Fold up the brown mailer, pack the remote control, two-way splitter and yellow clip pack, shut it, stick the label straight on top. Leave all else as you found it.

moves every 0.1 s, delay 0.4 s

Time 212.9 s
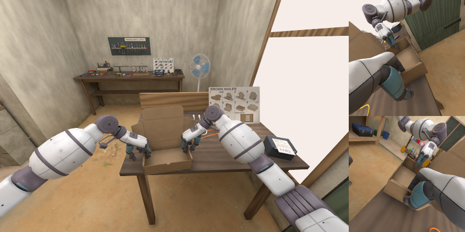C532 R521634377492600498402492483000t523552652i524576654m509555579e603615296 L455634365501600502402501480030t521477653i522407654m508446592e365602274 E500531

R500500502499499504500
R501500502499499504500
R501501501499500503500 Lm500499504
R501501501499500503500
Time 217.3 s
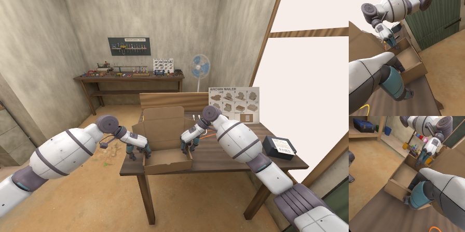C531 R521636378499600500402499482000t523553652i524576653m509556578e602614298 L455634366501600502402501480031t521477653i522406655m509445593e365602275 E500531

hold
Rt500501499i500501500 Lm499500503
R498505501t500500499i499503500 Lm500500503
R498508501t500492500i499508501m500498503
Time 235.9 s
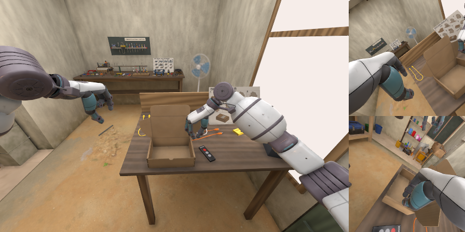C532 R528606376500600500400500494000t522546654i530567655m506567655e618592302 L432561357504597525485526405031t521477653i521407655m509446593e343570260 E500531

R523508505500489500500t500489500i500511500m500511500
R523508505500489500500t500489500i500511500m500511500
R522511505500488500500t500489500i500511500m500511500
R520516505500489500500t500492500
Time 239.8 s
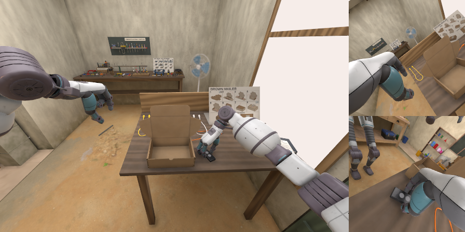C532 R549643381500600500409500458035t521529653i530584655m506586654e617601297 L432561357504597525485526404031t521477653i521407655m509446593e342570260 E500531

Rt500497500i500504500m500504500
Rt500496500i500505500
Rt500497500
Rt501500500i500501500
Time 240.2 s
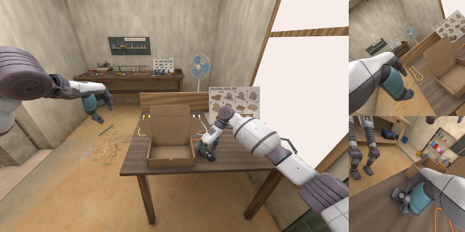C532 R549643381500600500409500458039t521527653i530586655m506587654e617601297 L432561357504597525485526404031t521477653i521407655m509446593e342570260 E500531

Rt500501500
R500502500
R500503500
R500504500
R500505500
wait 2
R500503500t501502500i499497500m500498500
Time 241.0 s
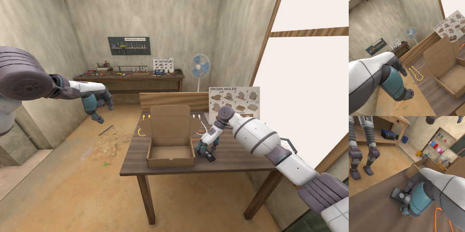C532 R549643381499600500409499458045t521525653i530590655m506591654e617601298 L432561357504597525485526405031t521477653i521407655m509446593e343570260 E500531

R500502500t500504500i500495500m500495500
Ri500494500
Rt500504500i500494500m500495500
Rt500499500i500494500m500499500
Ri500493500
R501501500t500504500i500496499m500498500
R501492500t501513498i500493498m500496499
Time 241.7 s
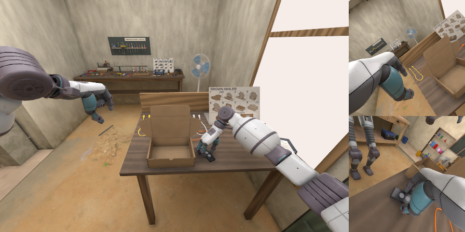C532 R549643381499600500409499458038t521528653i530587655m506586655e617601298 L432561357504597525485526405031t521477653i521407655m509446593e343570260 E500531

R501480500t502520496i499490497m500494498
R500465501
R500455499t502519496i499488497m501493498e506482507
R500450496500503500500
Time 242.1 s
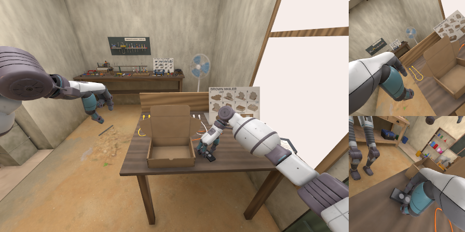C532 R549642381500600500409499458036t521528653i530584655m506585655e617600297 L432561357504597525485526404031t521477653i521407655m509446593e342570260 E500531

R500453492500506500500
R498468487500511500500
R493483483500516500500
R477494485499517500500
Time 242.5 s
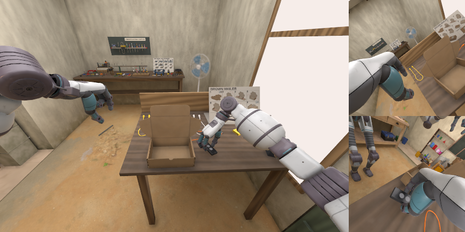C532 R549624380500600500408500460035t521529653i529584655m506585654e620594299 L432561357504597525485526404031t521477653i521407655m509446593e343570260 E500531

R460497491499515501500
R449500498500511501500
R447500503500508500500e479505514
R447500505500507500500e475503517
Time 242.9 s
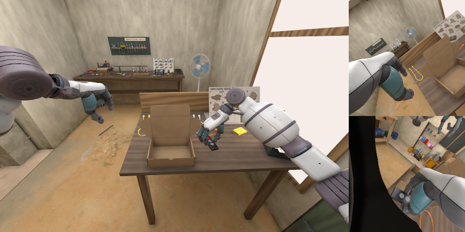C532 R544614374501600500402501480035t521529653i529584655m506585655e625594296 L432561357504597525485526405031t521477653i521407655m509446593e342570260 E500531

R448499505501507501500e473504516
R448501504501507501500
R448500504501507500500
R450500504501506500500
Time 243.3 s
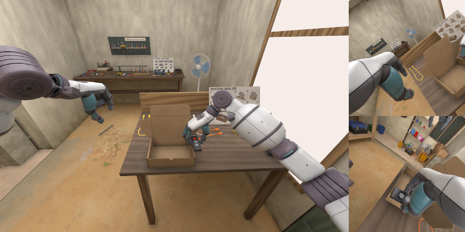C532 R520614374501600499400501495035t521529653i529584655m506585655e616596301 L432561357504597525485525404031t521477653i521407655m509446593e343570260 E500531

R456500504501505501500
R474501502500503501500
hold
hold
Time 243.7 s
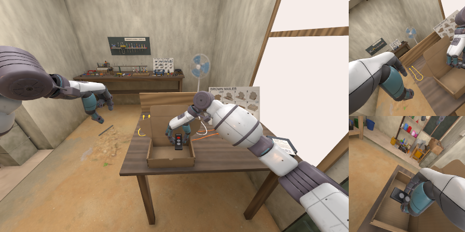C532 R500614376501600500400501504035t521529653i529584655m506585655e603598308 L432561357504597525485525404031t521477653i521407655m509446593e343570260 E500531

hold
hold
hold
R485508505501500500500
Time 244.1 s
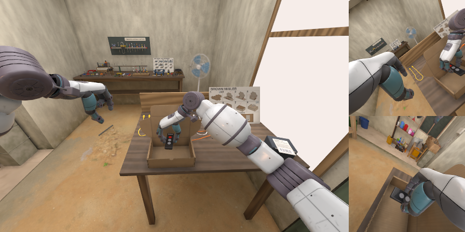C532 R493614376500600500400500507035t521529653i529584655m506585655e598599310 L432561357504597525485526404031t521477653i521407655m509446593e342570260 E500531

R473516508
R478527506500500499500
R490534503
R498537501
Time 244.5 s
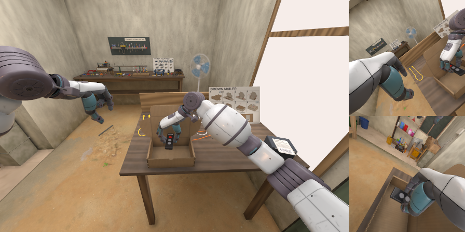C532 R491615377499600500400499507035t521529653i529584655m506585655e596599310 L432561357504597525485526405031t521477653i521407655m509446593e342570260 E500531

R501535500e502513491
R501531499
R500526500
R500522500
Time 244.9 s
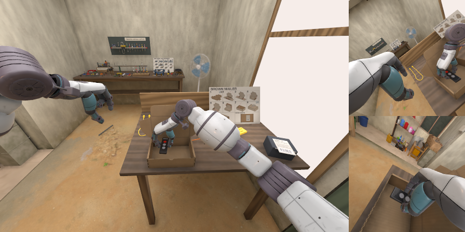C532 R485630379500600500400500507035t521529653i529584655m506585655e591604309 L432561357504597525485526404031t521477653i521407655m509446593e342570260 E500531

R500517500
R500508500
hold
R500503500
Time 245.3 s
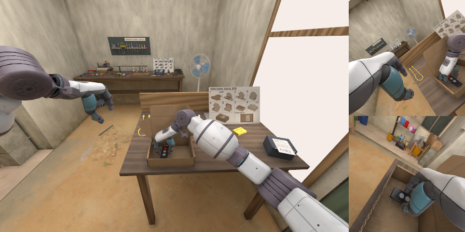C532 R485641379500600500400500507035t521529653i529584655m506585655e592609306 L432561357504597525485526404031t521477653i521407655m509446593e343570260 E500531

hold
Rt500514497i500491498m500495499
Rt500505499i500497499m500498499
Rt500499500i500501500m500501500
hold
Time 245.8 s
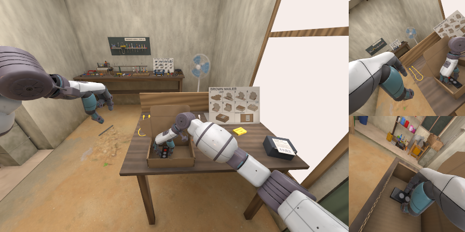C532 R485642379500600500400500507035t521529653i530583655m506584654e591610306 L432561357504597525485526405031t521477653i521407655m509446593e342570260 E500531

Ri500501500m500501500
Rt501500500i500502500m500501500
Rt500498500i500504500m500503500
Rt500494500i500510500m500507500
Rt500493500i500511500
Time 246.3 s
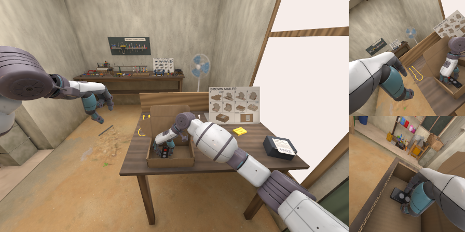C532 R485642379500600500400500507038t521527653i530584655m506586655e591610306 L432561357504597525485526405031t521477653i521407655m509446593e342570260 E500531

Rt500493500i500510500m500505500
Ri500507500m500503500
Ri500505501
Rt500502500i500503501
